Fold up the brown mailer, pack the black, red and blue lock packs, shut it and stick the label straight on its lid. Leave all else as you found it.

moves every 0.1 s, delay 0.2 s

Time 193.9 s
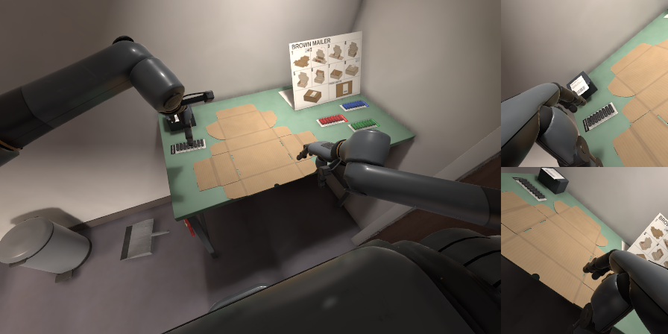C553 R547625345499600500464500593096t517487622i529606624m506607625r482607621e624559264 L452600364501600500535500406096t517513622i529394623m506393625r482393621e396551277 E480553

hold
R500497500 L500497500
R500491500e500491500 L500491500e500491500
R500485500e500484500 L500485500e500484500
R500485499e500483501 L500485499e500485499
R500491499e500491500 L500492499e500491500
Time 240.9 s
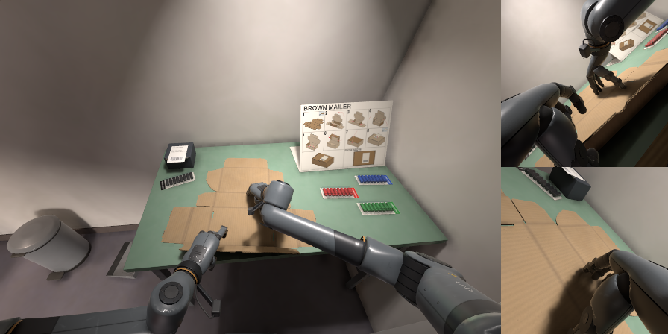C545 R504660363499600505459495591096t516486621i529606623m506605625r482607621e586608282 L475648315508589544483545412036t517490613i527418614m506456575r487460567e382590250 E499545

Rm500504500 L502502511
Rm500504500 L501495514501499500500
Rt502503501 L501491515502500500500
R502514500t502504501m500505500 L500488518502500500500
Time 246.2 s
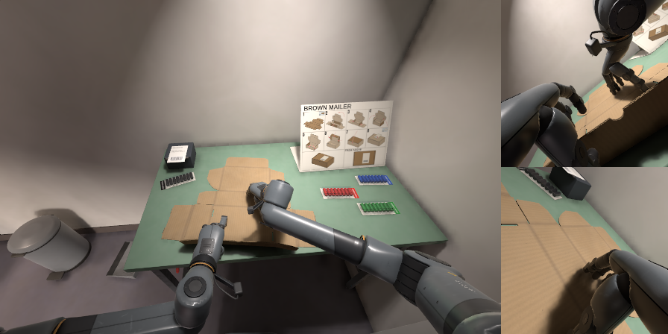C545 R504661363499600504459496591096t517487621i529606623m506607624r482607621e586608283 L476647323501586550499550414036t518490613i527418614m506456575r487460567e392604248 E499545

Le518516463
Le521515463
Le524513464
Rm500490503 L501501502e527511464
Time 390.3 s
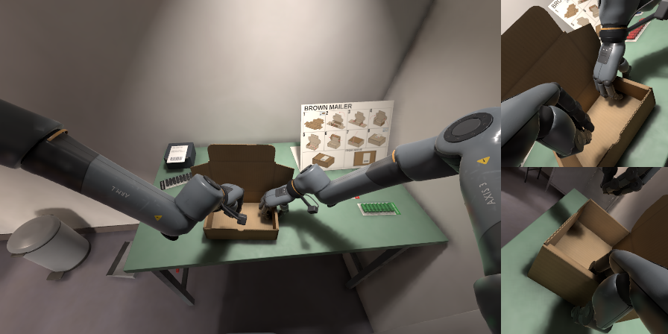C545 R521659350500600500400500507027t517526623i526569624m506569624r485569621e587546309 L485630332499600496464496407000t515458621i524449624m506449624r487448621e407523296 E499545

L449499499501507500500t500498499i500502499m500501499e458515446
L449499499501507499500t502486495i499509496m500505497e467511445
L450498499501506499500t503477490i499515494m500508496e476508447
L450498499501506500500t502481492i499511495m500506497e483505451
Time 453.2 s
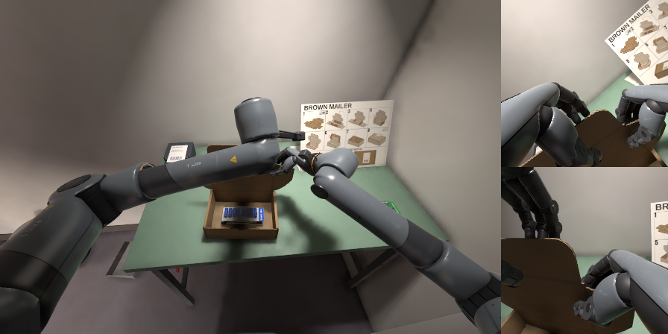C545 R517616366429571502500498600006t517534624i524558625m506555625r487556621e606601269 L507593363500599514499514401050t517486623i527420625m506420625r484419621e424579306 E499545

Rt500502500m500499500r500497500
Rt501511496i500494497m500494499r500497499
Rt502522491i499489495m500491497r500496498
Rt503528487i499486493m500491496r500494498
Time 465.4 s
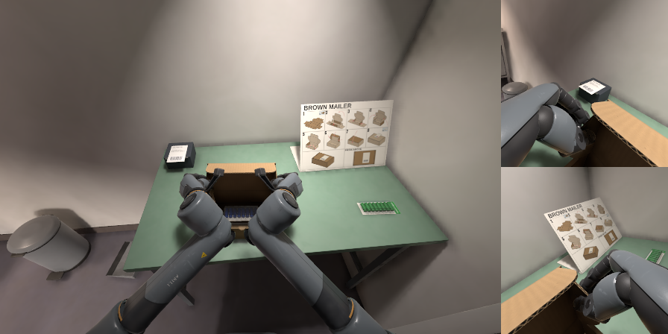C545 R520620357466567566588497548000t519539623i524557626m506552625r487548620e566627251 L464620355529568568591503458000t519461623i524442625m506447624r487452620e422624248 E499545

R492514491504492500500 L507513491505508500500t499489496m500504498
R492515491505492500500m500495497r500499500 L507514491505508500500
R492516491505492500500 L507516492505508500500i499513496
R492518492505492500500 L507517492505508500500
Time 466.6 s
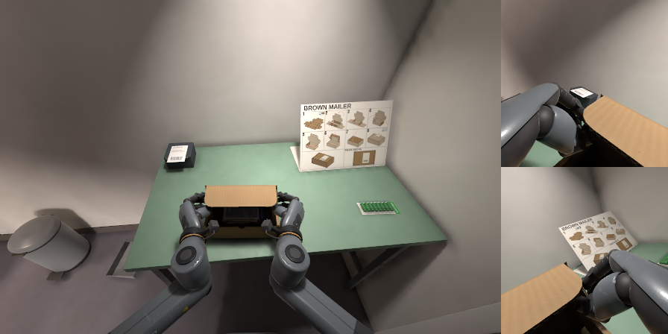C545 R520629346456547576579479558003t519539623i525563628m506556626r487547620e584623234 L465630344537548579583521448004t518461623i525437627m506444625r487452620e409618228 E499545

hold
L505506503498503499500
hold
hold
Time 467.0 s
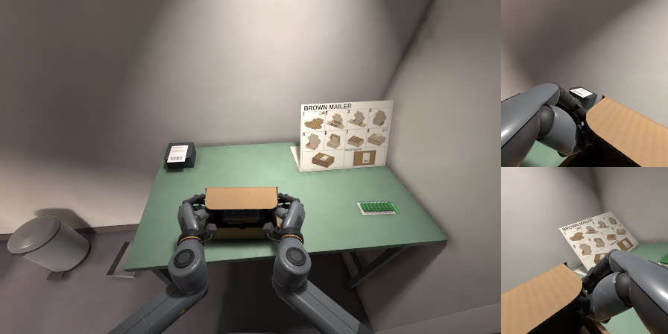C545 R520630345456547577578479558003t519539623i525562628m506555626r487547620e585623233 L464630343538548579582521447003t518461623i525438626m506444625r487452620e408618227 E499545

Lt501492498i499511497m500504499
Lt500497499i500504499m500501499
Lt500501500i500499500m500499500r500499500
Lt500501500i500499500m500499500r500498500
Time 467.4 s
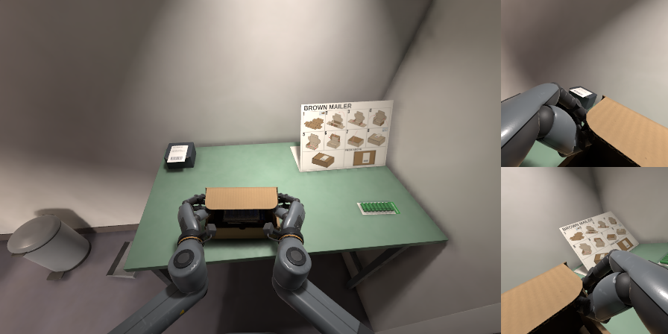C545 R520630345456547577578479558003t519539623i525562628m506555626r487547620e585623233 L464630343539547579582521447004t518461623i525437626m506444625r487452620e408618227 E499545

R496506502 Lt500502500i500499500m500498500r500497500
Lt499502500m500498500r500497500
Lt499506500i500497499m500493500r499493500
Lt498514500i501492498m500488499r498481501
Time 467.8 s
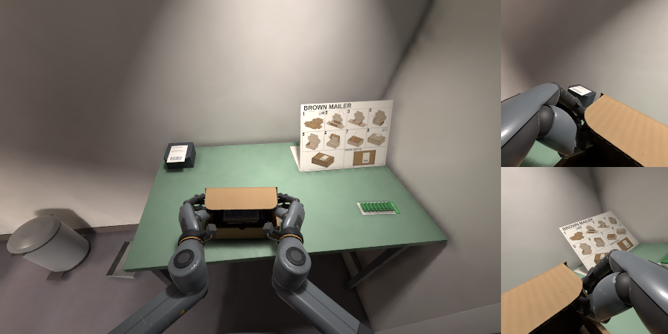C545 R520630345456547576578479558003t519539623i525562628m506555626r487547620e585623233 L465631343540548578582520446009t519463623i525433627m506442625r487450620e407618227 E499545

Lt499519500i501487497m500485499r498478501
Lt499519500i502485497m500484500r498478500
Ri499483495m500496499 Lt500513500i501486497m500487500r499486500
Li501493499r499491500
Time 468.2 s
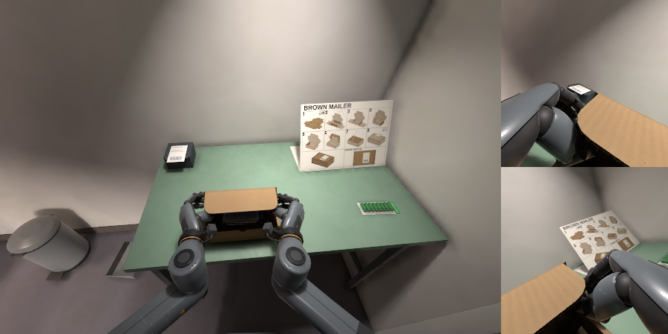C545 R520630345455547576578479559001t519539623i525560627m506553625r487547620e585623232 L465631343541548578581520445037t517479623i526422624m506428624r485429621e407618227 E499545

Li500501501
Li500504502
L499500501
L498500505i500502501
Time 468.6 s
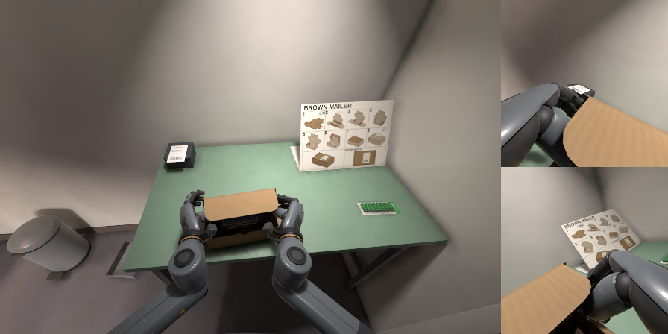C545 R519631345454548575577480560000t518539623i524558627m506552625r487547620e585622233 L466632343541549577581520445056t517489623i527414623m506418624r484418621e407618227 E499545

L497500508500501500500
L497503501501501500500
L498507491502501501500
L499510484501505502500
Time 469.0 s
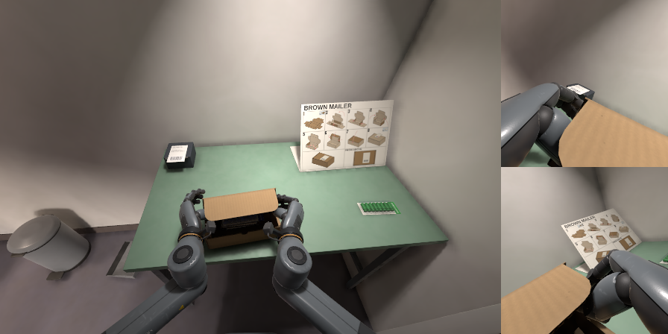C545 R519631345454548575577480561000t518539623i524558627m506552625r487547620e585622232 L465631345541548577581520444055t517489623i527417625m506418624r484417621e407618228 E499545

L498511482500509503500
L490510483498512504500
L482508485496515504500
L472504489494516504500e464460488
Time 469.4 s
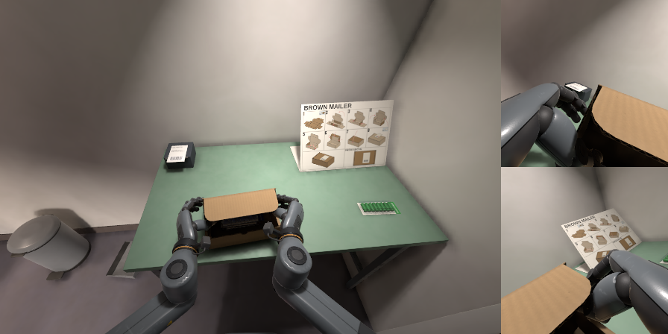C545 R519631345454548575577480561000t518539623i524558627m506552625r487547620e585622233 L464636338546549574574524437055t517489623i527417625m506418624r484417621e403614223 E499545

L465497496493516506500e469459489
L473479507491514508500e465454511
L484464516490511510500e460441540
L493465523489509512500
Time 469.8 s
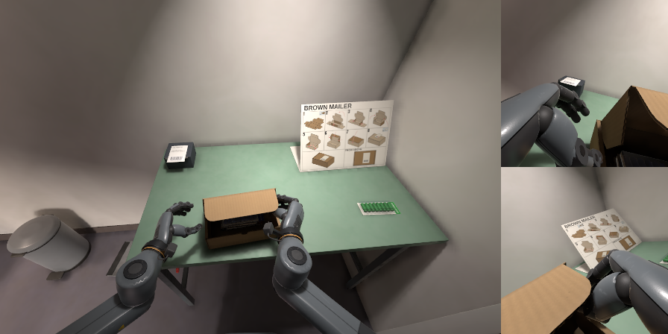C545 R519631345454548575577480561000t518539623i524558627m506552625r487547620e585622233 L452636334557560556555522420055t517489623i527417625m506418624r484417621e388598218 E499545

L497470525488508513500
L501471521488507513500
L504469516488507512500
Rt500513495i499486495m500499499 L507467509488508512500
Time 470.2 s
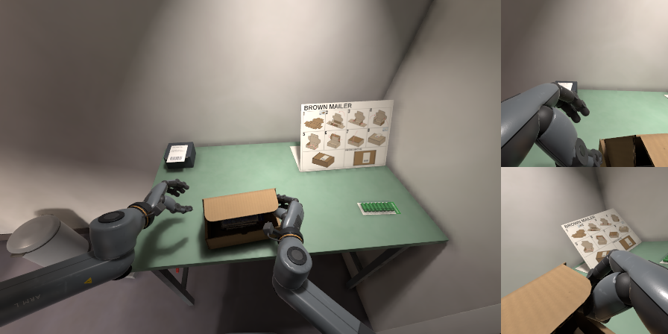C545 R519631345454548575577480561000t518539623i524558627m506552625r487547620e585622232 L450621342552577536539515409055t517489623i527417625m506418624r484417621e374571238 E499545

L509467503488508512500
L512473500488508512500
L516482500488509512500
L521491502488509512500
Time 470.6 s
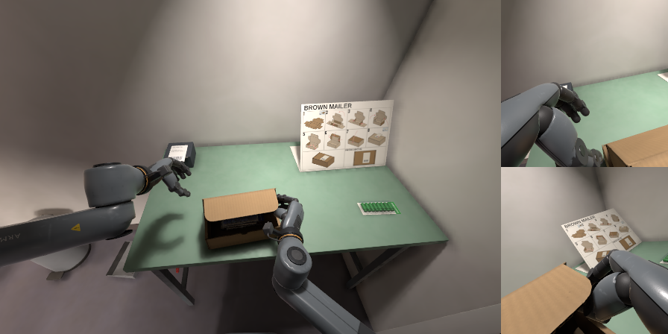C545 R519631345454548575577480561000t518539623i524559627m506552625r487547620e585622232 L453608345540590515526505404055t517489623i527417625m506418624r484417621e373554251 E499545

L524499504488509512500
L525503506488509512500
L526504506489508512500
L526505505489508512500
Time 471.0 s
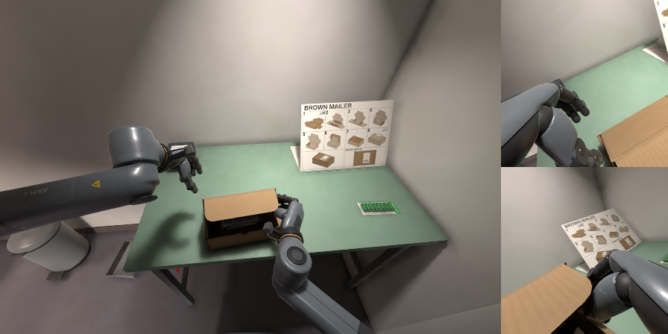C545 R519631345454548575577480561000t518539623i524559627m506552625r487547620e585622232 L461605345524597493513490401055t517489623i527417625m506418624r484417621e378558267 E499545

L528507505489508512500
L533514504492507509500e534506539
L536519503495504505500
L523514501498502502500
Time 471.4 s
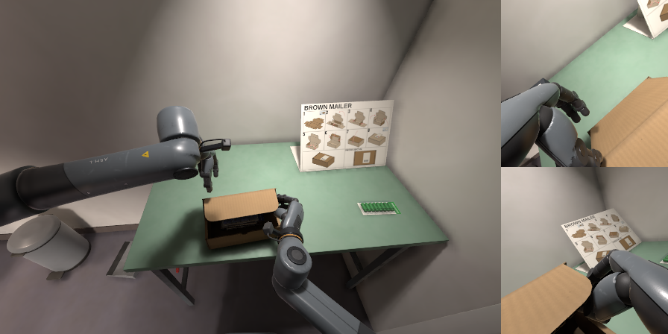C545 R519631345454548575577480561000t518539623i524559627m506552625r487547620e585622232 L473608346505597475504475403055t517489623i527417625m506418624r484417621e390564287 E499545

L507505500
hold
L499500500
L500501499500499500500t500503500i500498500m500497500r500497500
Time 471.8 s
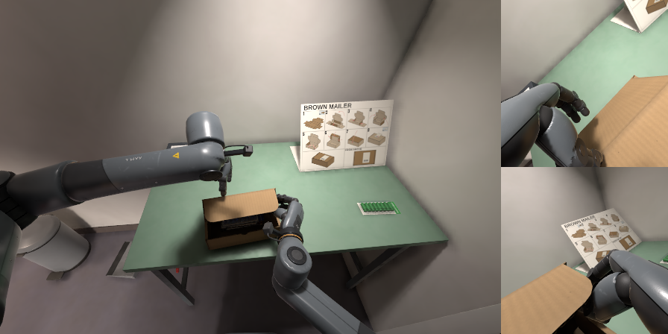C545 R519631345454548575577480561000t518539623i524558627m506552625r487547620e585622232 L480613347500596472502472404055t517489623i527417625m506418624r484417621e398566295 E499545

L501505492500494500500t500508500i501492500m500492500r499492500
L501508484500490500500t500513500i501487500m500487500r499487500
L500510481500489500500t500511500i501489500m500489500r499489500
L499510482499489500500t500507500
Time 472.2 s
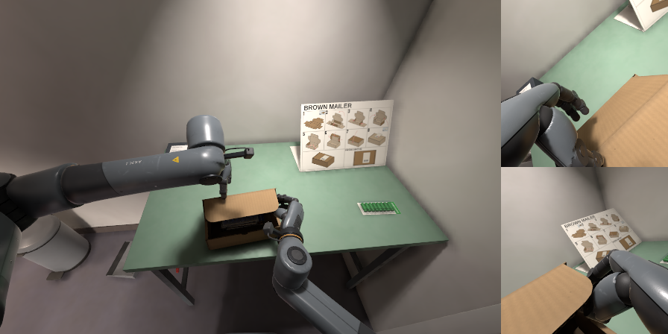C545 R519631345454548575577480561000t518539623i524559627m506552625r487547620e585622232 L481614344502596472508472404065t517494623i527412625m506412624r484412621e398567295 E499545

Rt500513495m500499500 L500512489499493500500
L501513496
L500513500
L499513502
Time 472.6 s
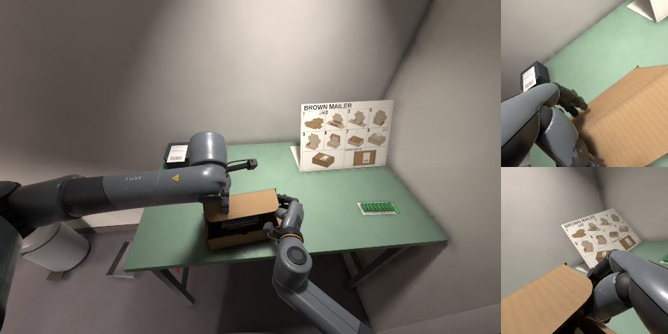C545 R519631345454548575577480561000t518539623i524559627m506553625r487547620e585622233 L481619338506596472520472406083t517503623i528404625m506404624r483403621e397570293 E499545

L499512504
L499512505
Lt501496501
L498506501t501493502
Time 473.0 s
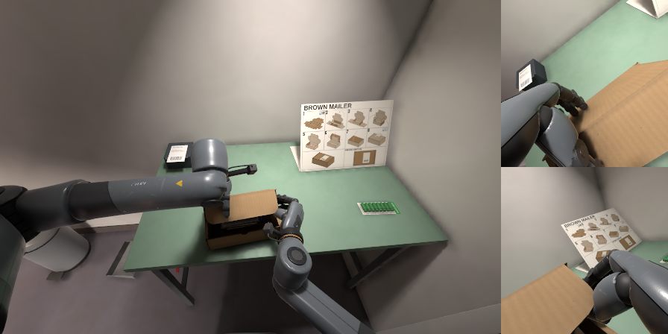C545 R519631345454548575577480561000t518539623i524559627m506553625r487547620e585622233 L481623339506596472520471406088t516508622i528404625m506403624r483403621e398572293 E499545

Lt501491502
Lt501489503
Rt501510496i499490497m500499500 Lt501487503
Rt500504499i500497499m500499500 Lt502486503
Rt500499500i500501500m500501500r500501500 Lt502485503
Rt500499500i500501500m500502500r500502500 Lt502484503
